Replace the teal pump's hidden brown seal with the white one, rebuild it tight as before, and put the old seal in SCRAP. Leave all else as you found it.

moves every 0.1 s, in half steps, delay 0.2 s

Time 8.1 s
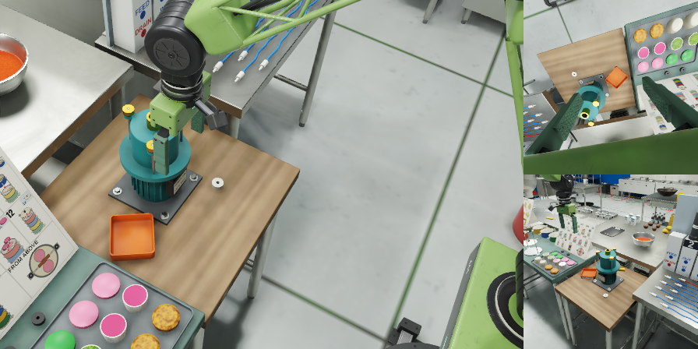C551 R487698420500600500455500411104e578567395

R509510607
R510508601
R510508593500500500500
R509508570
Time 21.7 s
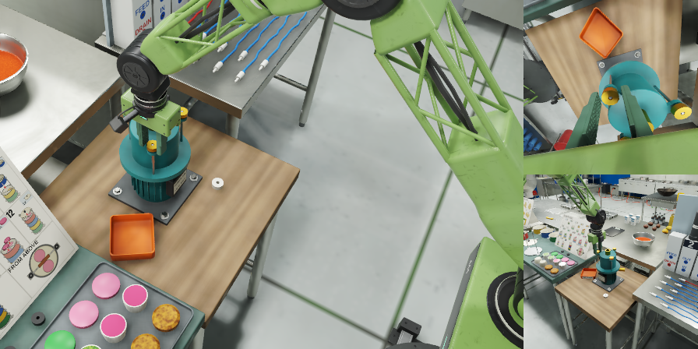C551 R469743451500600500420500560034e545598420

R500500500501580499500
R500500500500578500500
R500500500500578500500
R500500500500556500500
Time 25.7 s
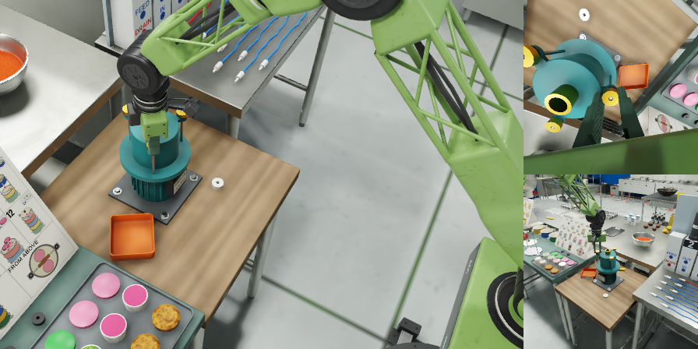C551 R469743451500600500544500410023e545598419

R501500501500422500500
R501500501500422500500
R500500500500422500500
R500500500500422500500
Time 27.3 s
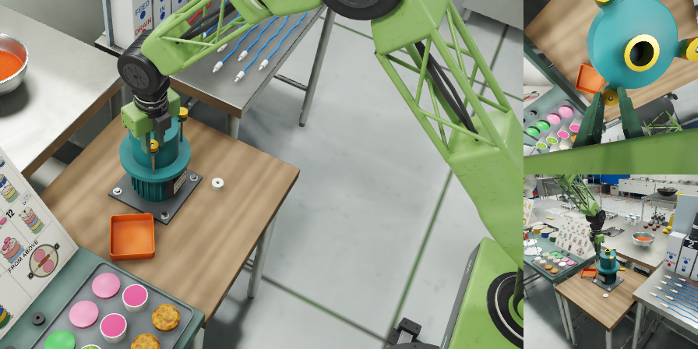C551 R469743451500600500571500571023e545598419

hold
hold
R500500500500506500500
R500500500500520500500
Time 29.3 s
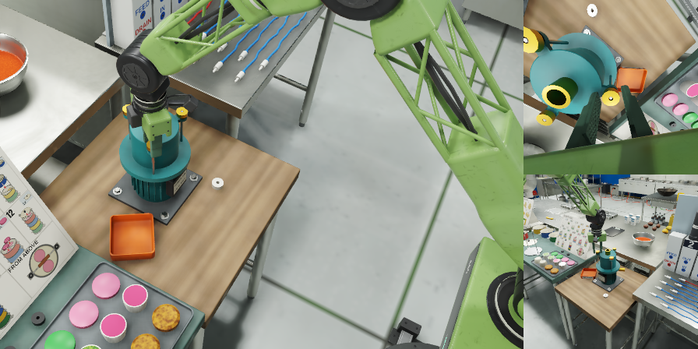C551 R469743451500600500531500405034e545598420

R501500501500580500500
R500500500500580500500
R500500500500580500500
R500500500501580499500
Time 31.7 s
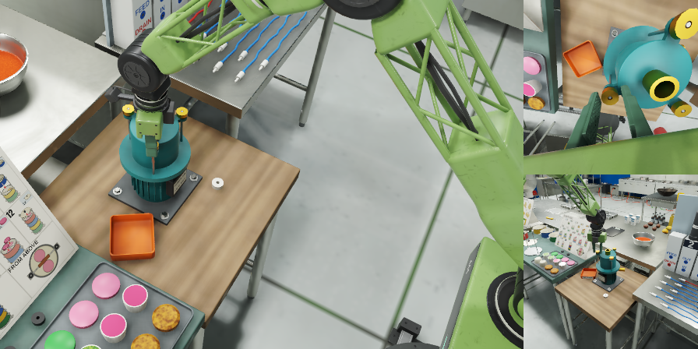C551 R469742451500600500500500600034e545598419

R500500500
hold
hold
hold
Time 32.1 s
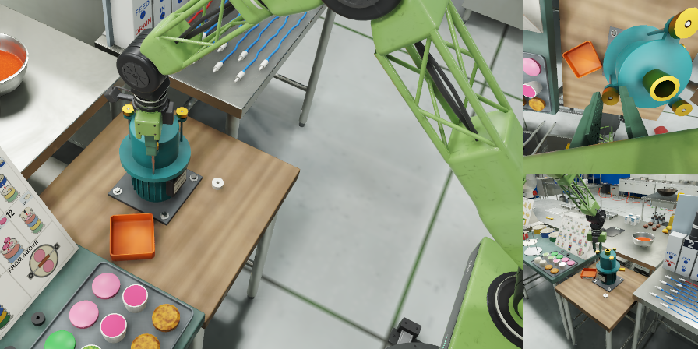C551 R469743451501600500500500600024e545598419

hold
R500500500499490501500
R500500500499460501500
R500500500500434500500
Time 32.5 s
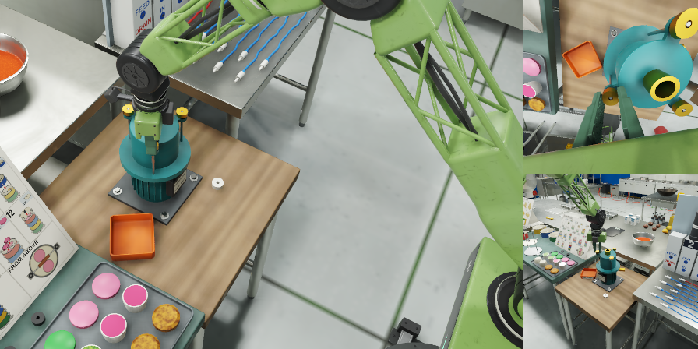C551 R469743451501600500499500600023e545598419

R500500500500422500500
R500500500499420501500
R501500501499422501500
R501500501500422500500
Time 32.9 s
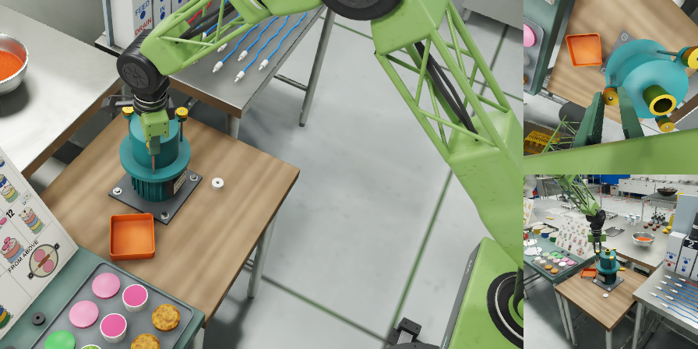C551 R469743451500600500452500587023e545598419

R500500500500422500500
R500500500500422500500
R500500500500420500500
R501500501500420500500
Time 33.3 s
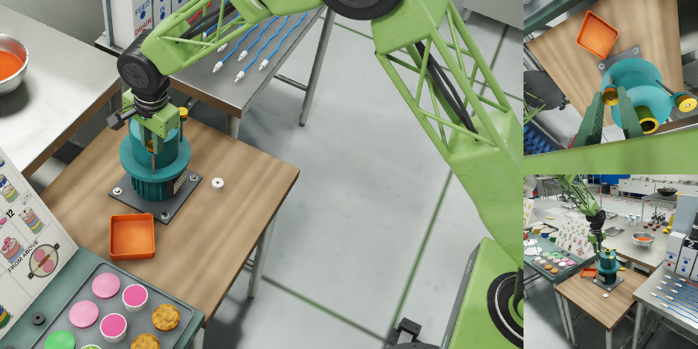C551 R469742451500600500411500545023e545598419

R501500501500422500500
R500500500500422500500
R500500500500420500500
R500500500500420500500
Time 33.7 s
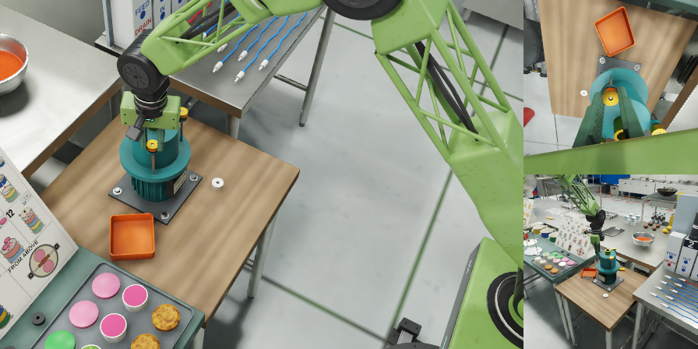C551 R469742451500600500401500486023e545598419

R501500501500422500500
R501500501499422499500
R500500500499422499500
R500500500500422500500
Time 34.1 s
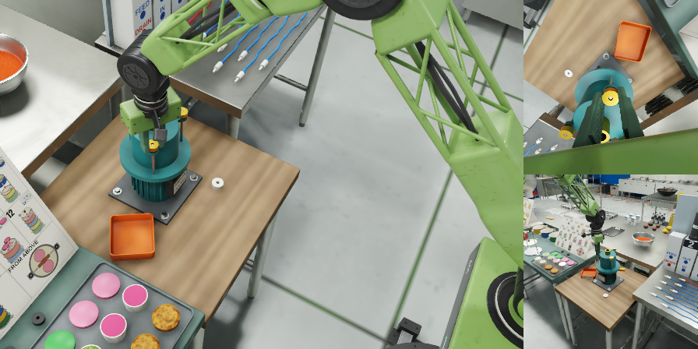C551 R469742451500600500426500432023e545598419

R500500500500420500500
R501500501500420500500
R500500500499422501500
R500500500499422501500
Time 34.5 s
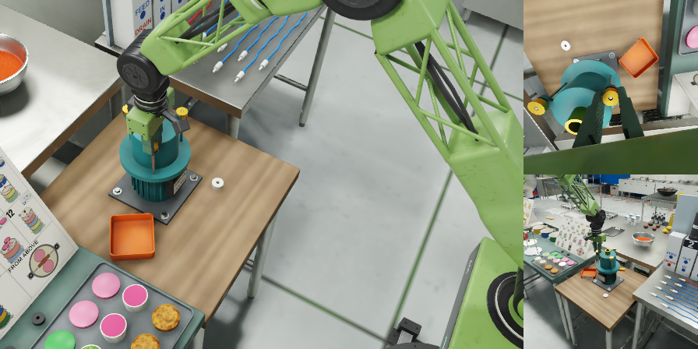C551 R469742451500600500478500402023e545598419

R500500500500420500500
R500500500500420500500
R500500500500422500500
R501500501500422500500
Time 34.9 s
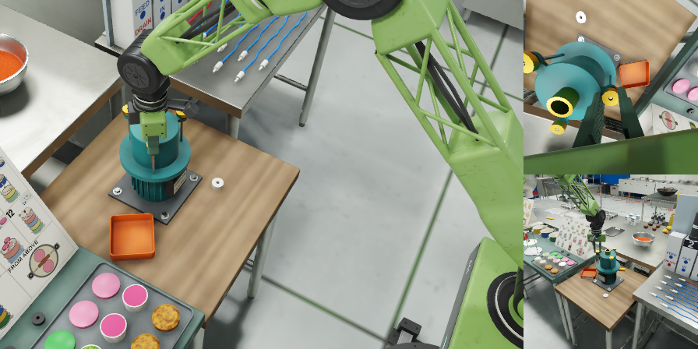C551 R469742451500600500538500407023e545598419

R501500501499422499500
R500500500499422499500
R500500500500420500500
R500502500500420500500
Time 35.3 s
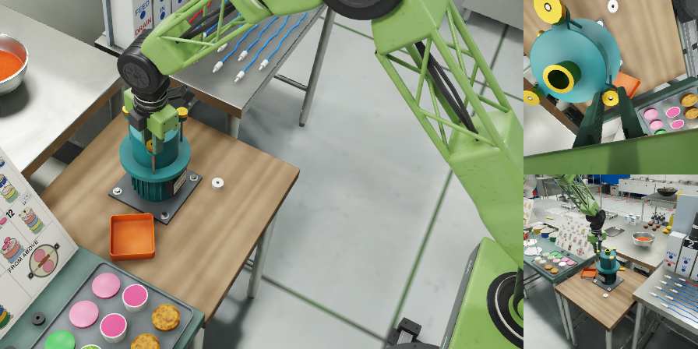C551 R469742451500600500583500445023e545598419

R500502500500422500500
R500502500500422500500
R501502501499420499500
R501502501499420499500
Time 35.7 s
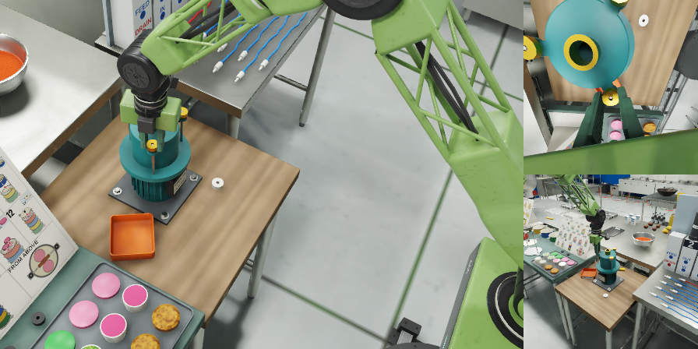C551 R469742451500600500600500502023e545598419

R500502500500422500500
R500502500500424500500
R500502500500448500500
R501502501500480500500
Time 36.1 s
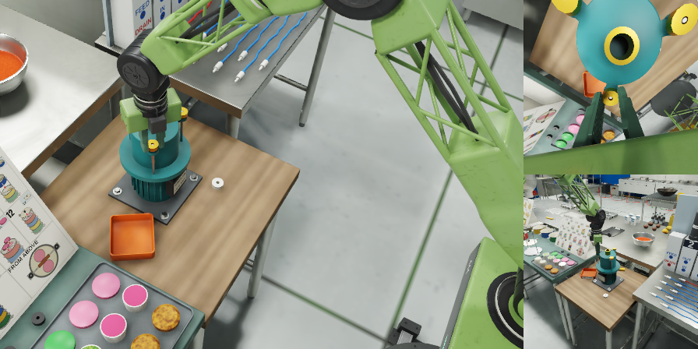C551 R469742451500600500581500558023e545598419

hold
hold
R500502500500500500511
hold
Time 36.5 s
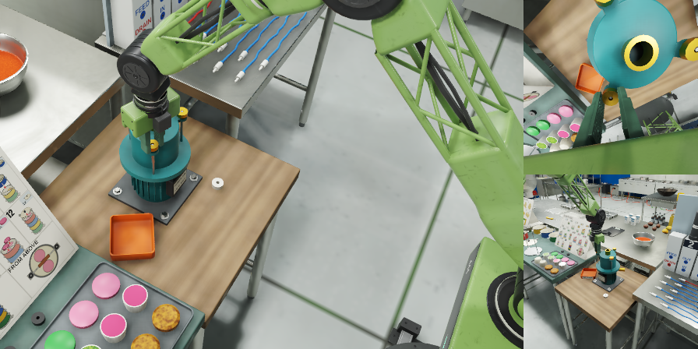C551 R469742451500600500571500571023e545598419

hold
hold
R500498500500506500500
R500498500500520500500
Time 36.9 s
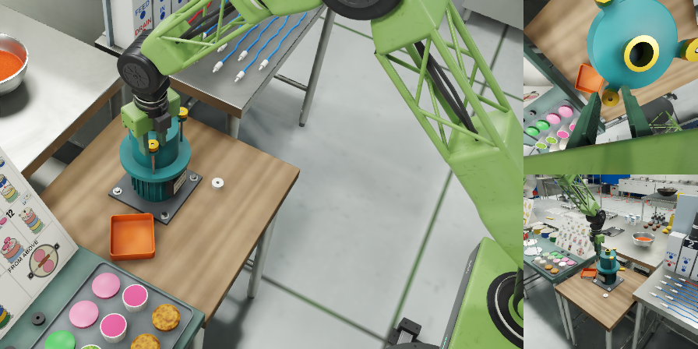C551 R469743451500600500571500571034e545598419

R500498500500538500500
R500500500500560500500
R500500500500574500500
R500500500500580500500
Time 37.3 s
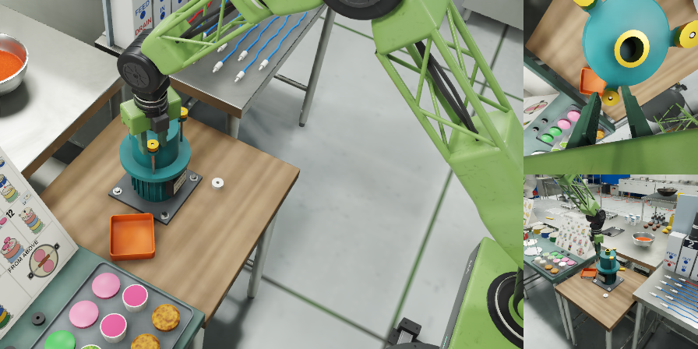C551 R469742451500600500588500548034e545598419

R500500500500580500500
R500500500500580500500
R500500500500580500500
R500500500500580500500
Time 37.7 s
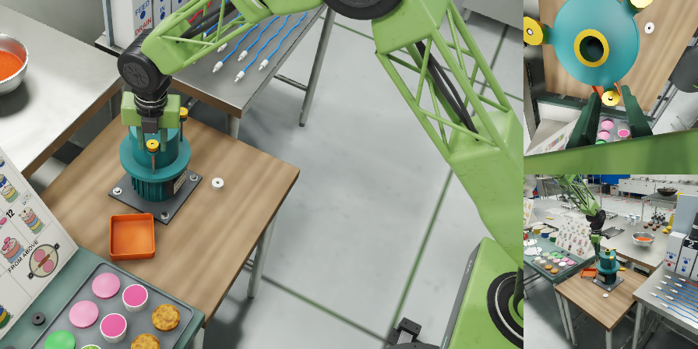C551 R469742451500600500599500489034e545598419

R500500500500578500500
R500500500500578500500
R500500500500580500500
R500500500499580499500
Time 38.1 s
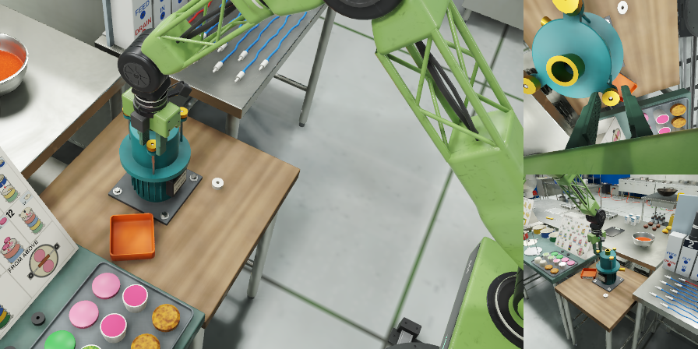C551 R469742451500600500575500434034e545598419

R500500500499580499500
R500500500501580499500
R500500500501580499500
R500500500500580500500
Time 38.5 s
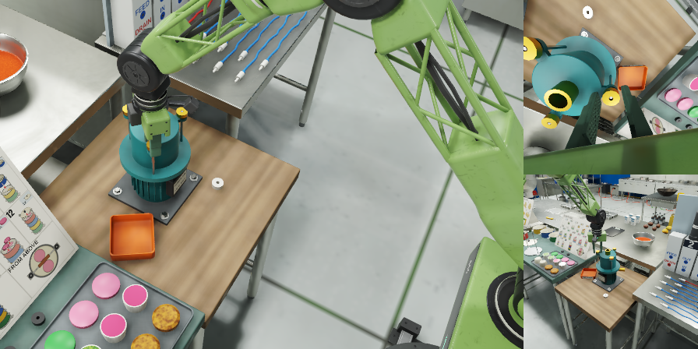C551 R469742451500600500523500403034e545598419

R501500501500580500500
R500500500500578500500
R499500499500578500500
R500500500500580500500
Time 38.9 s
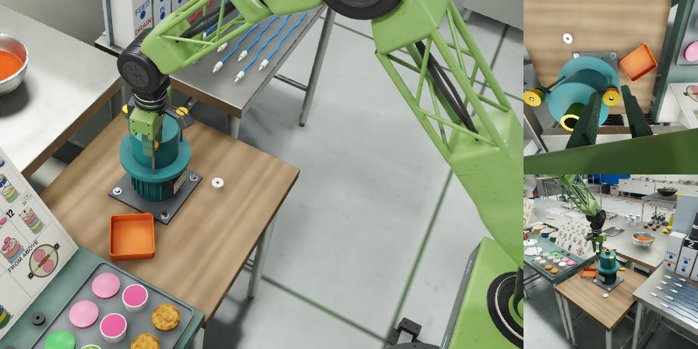C551 R469742451500600500464500407034e545598420

R500500500500580500500
R500500500500580500500
R500500500501580499500
R500500500501580499500
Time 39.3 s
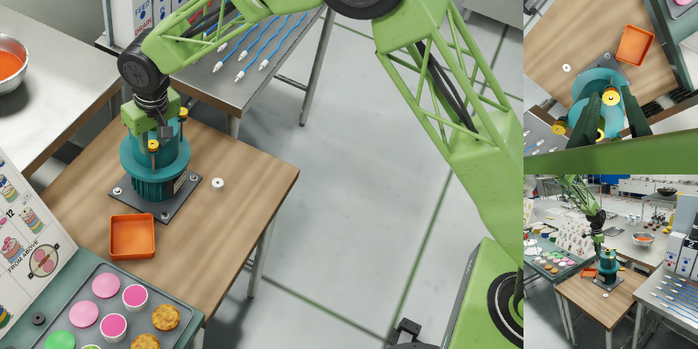C551 R469742451500600500417500445034e545598420

R500500500500580500500
R500500500500580500500
R500500500500578500500
R500502500500578500500
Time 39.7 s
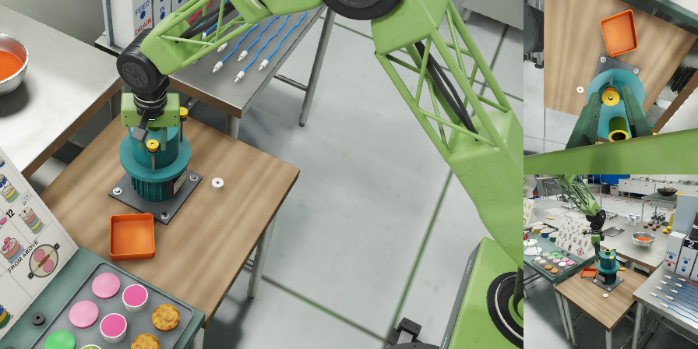C551 R469742451500600500400500503034e545598419

R501500501500580500500
R500500500500580500500
R500500500500580500500
R500500500501580499500
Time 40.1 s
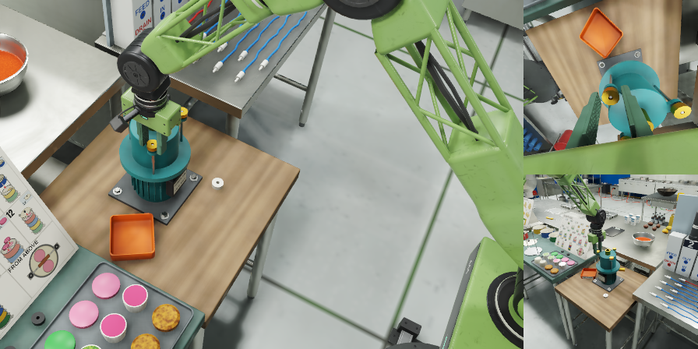C551 R469742451500600500420500559034e545598420

R500500500501580499500
R499500499500580500500
R500500500500578500500
R500500500500568500500
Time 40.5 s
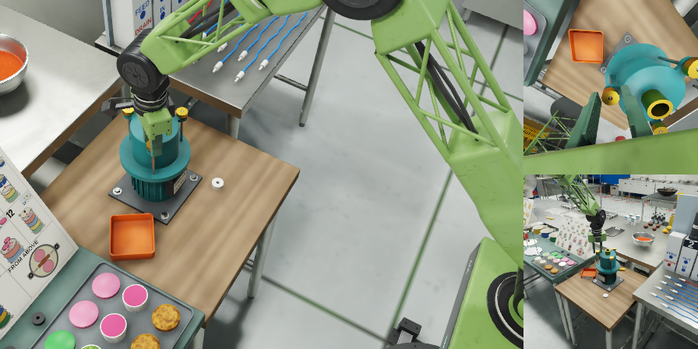C551 R469742451500600500469500595034e545598420

R500500500500540500500
hold
hold
R500500500500500500466
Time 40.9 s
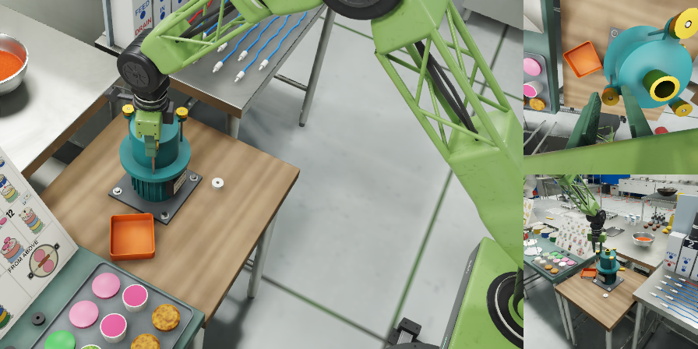C551 R469742451500600500501500600034e545598420

hold
hold
hold
hold
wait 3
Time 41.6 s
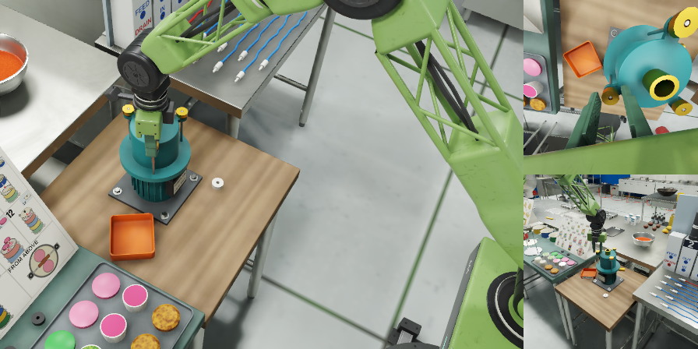C551 R469742451500600500501500600027e545598420

hold
hold
R499500501500490500500
R499500501500460500500
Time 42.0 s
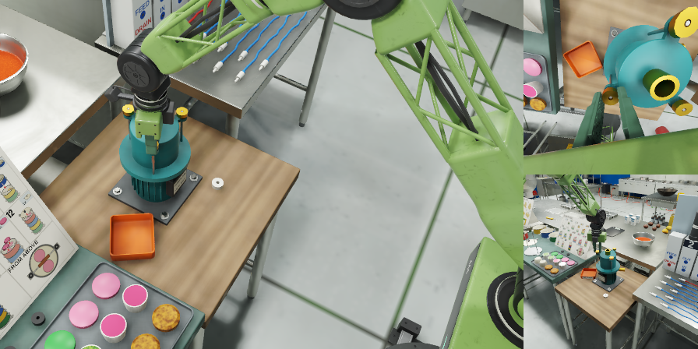C551 R469742451500600500501500600023e545598420

R499500501501432501500
R500500500500422500500
R500500500500420500500
R500500500500420500500
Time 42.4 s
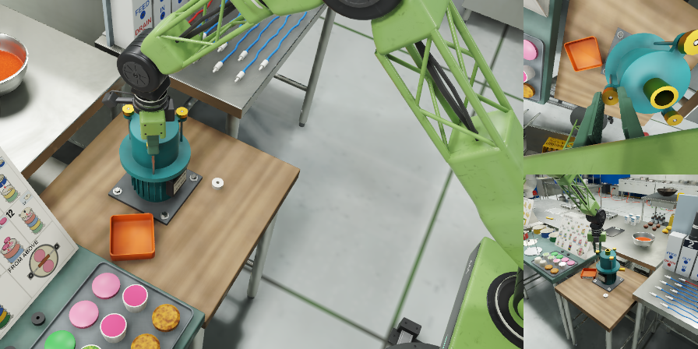C551 R469742451500600500466500594023e545598419

R500500500500420500500
R500500500499422501500
R500500500500422500500
R500500500500422500500
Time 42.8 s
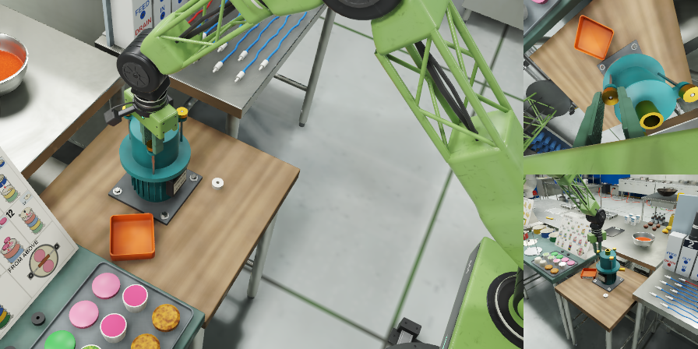C551 R469742451500600500418500558023e545598419

R500500500499420501500
R500500500499420501500
R500500500500422500500
R500500500500422500500
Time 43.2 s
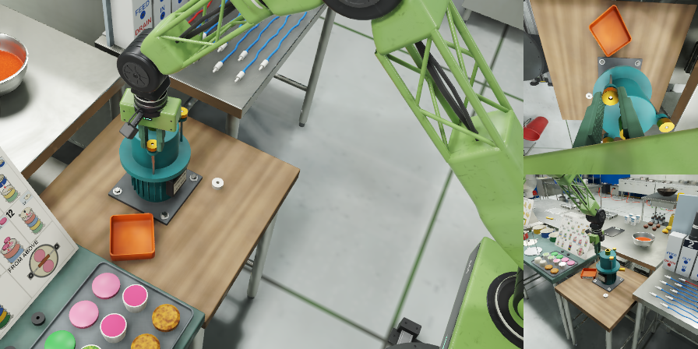C551 R469742451500600500400500501023e545598419

R500500500500422500500
R500500500500422500500
R500500500500420500500
R500500500500420500500
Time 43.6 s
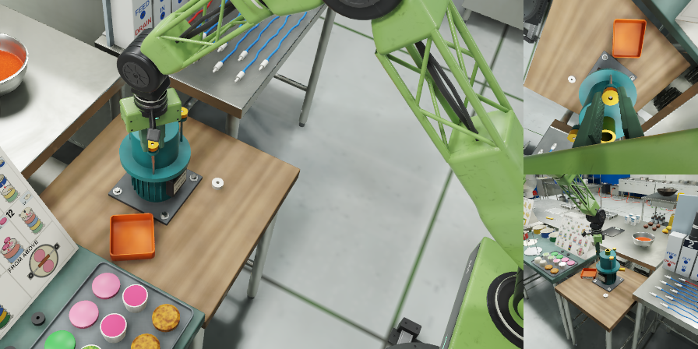C551 R469742451500600500417500444023e545598419

R500500500500422500500
R500500500500422500500
R501500501499420499500
R501500501500420500500
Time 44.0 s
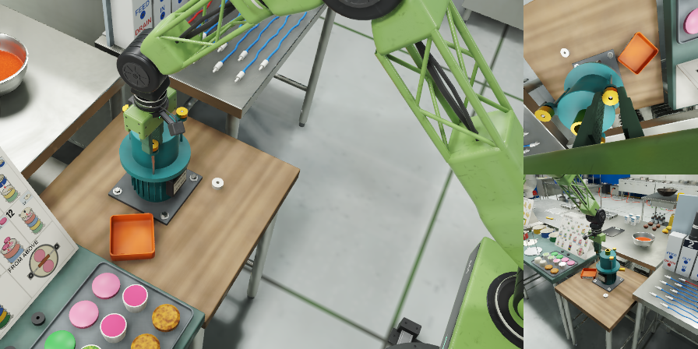C551 R469742451500600500463500407023e545598419

R501502501500422500500
R500502500499422499500
R501502501500422500500
R501502501499422501500
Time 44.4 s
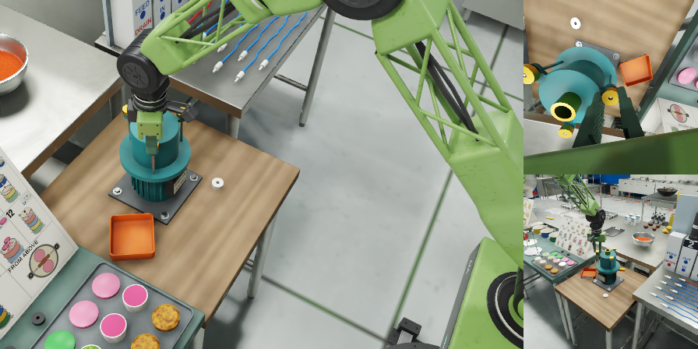C551 R469742451500600500523500403023e545598419

R501502501499420499500
R501502501500420500500
R501502501500422500500
R501502501500422500500
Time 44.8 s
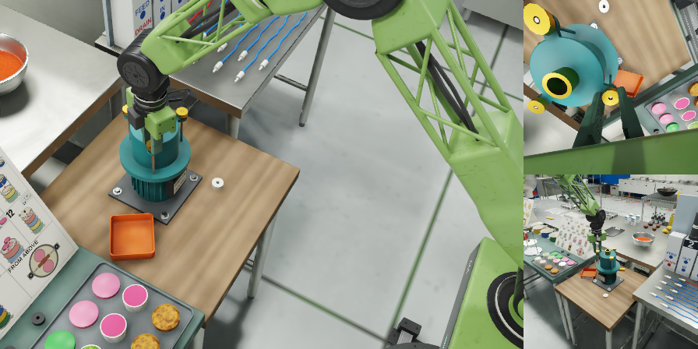C551 R469742451500600500574500433023e545598419

R501502501500422500500
R501502501500422500500
R501502501500420500500
R501502501500420500500
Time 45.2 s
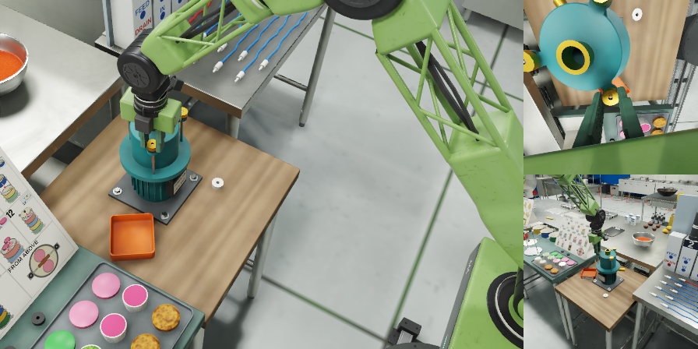C551 R469742451500600500599500487023e545598419

R501502501500422500500
R501502501500422500500
R500502503500424500500
R500502503500448500500
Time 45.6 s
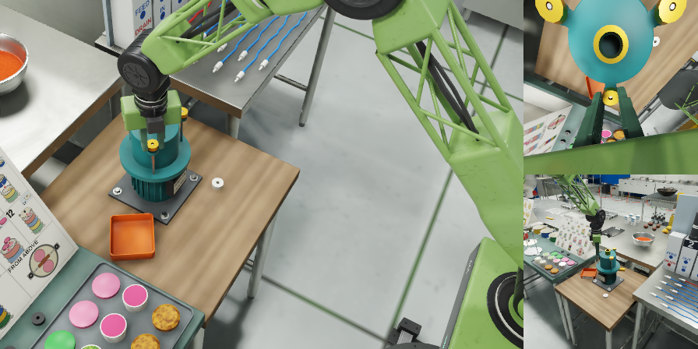C551 R469742451500600500589500545023e545598419

R500502503500480500500
hold
hold
R499502501500500500511
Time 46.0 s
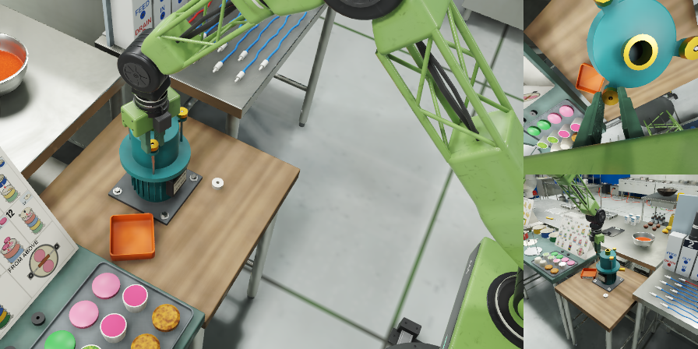C551 R469742451500600500571500571023e545598419

hold
hold
hold
R501498499500506500500
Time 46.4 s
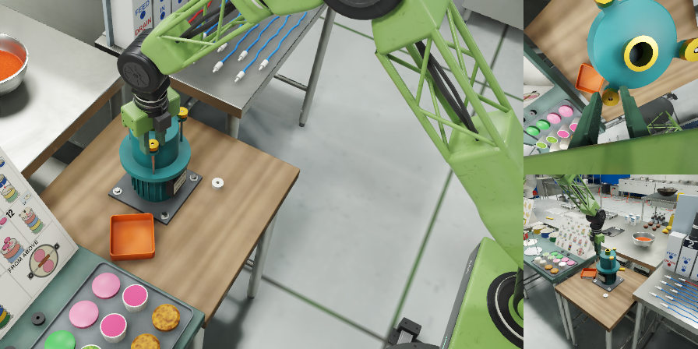C551 R469742451500600500571500571034e545598420

R500498500500520500500
R500498500500538500500
R500500500500560500500
R500500500500574500500
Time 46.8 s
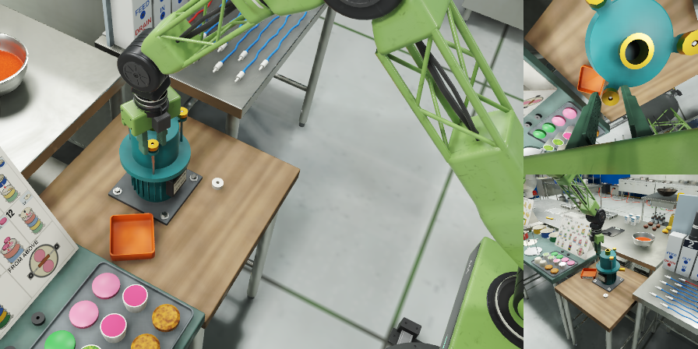C551 R469742451500600500581500559034e545598419

R500500500500580500500
R500500500500580500500
R500500500500580500500
R500500500499580499500
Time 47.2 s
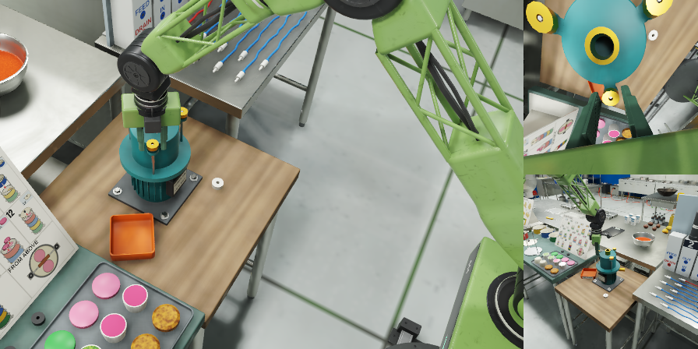C551 R469742451500600500600500504034e545598419

R500500500499578499500
R500500500501578499500
R500500500501580499500
R500500500500580500500
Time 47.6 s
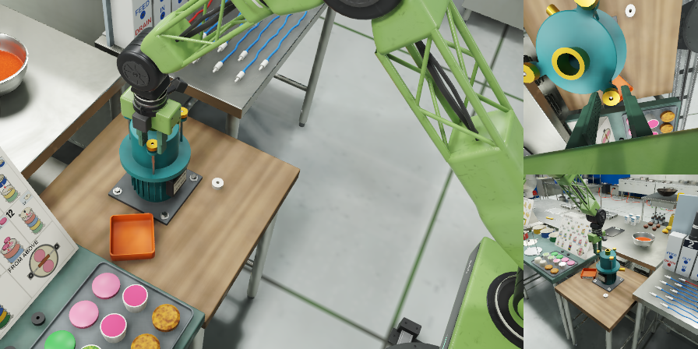C551 R469742451500600500584500446034e545598419

R501502501500580500500
R500500500500580500500
R500500500500580500500
R500500500500580500500
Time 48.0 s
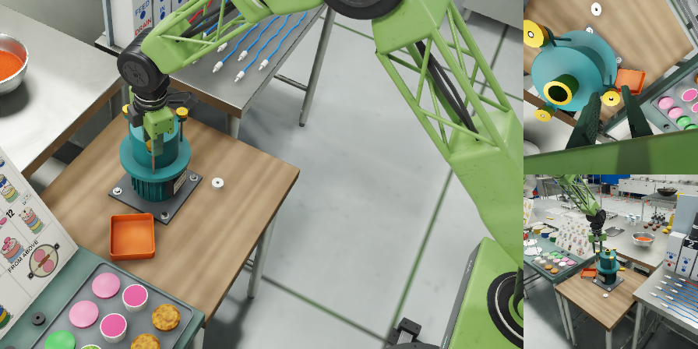C551 R469742451500600500538500407034e545598420

R500500500500580500500
R500500500500578500500
R500500500501578499500
R500500500501580499500
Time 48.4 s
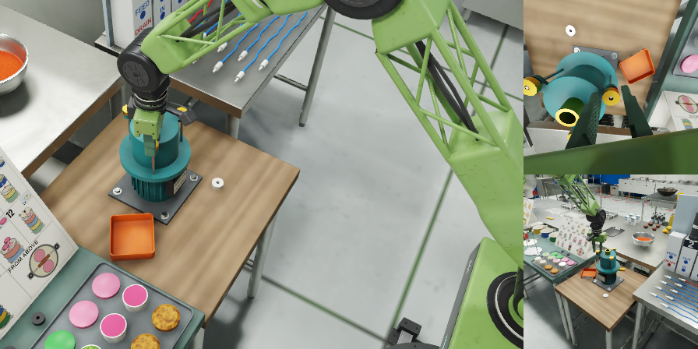C551 R469742451500600500478500402034e545598420

R500500500500580500500
R500500500500580500500
R500500500500580500500
R500502500500580500500
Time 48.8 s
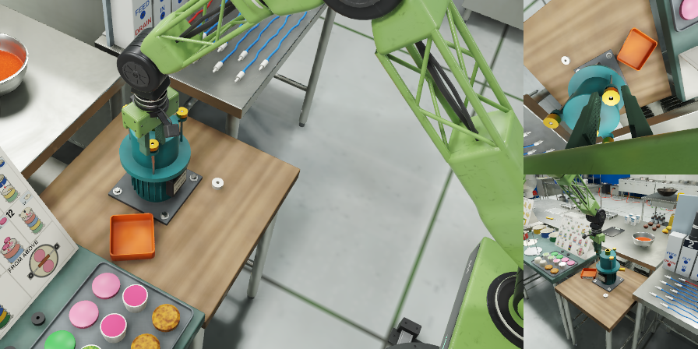C551 R469742451500600500426500433034e545598419

R500500500500580500500
R500500500500580500500
R500500500500578500500
R500500500500578500500
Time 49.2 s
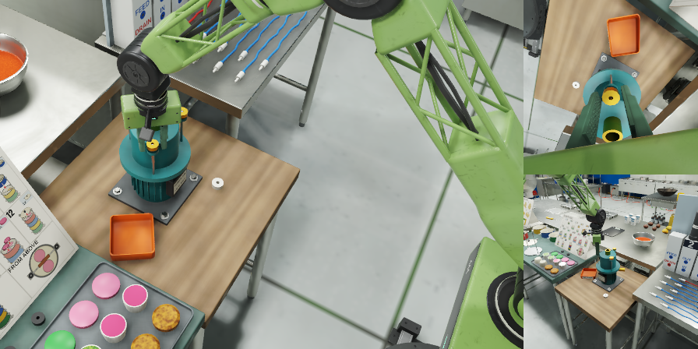C551 R469742451500600500401500488034e545598420

R500500500500580500500
R500500500501580499500
R500500500501580499500
R500500500500580500500
